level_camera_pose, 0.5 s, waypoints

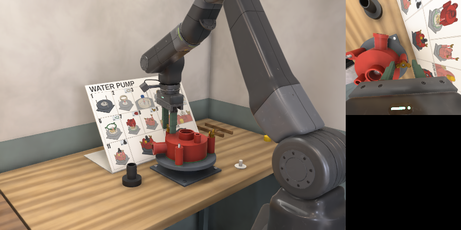R -8 357 1072, 0 100 0, -44 0 90, 47. Base. Camera 484, 0 28 96, 100 -1 0
R498589518500600500456500590047 B500500500

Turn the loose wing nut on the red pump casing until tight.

R498589518500600499406500535047
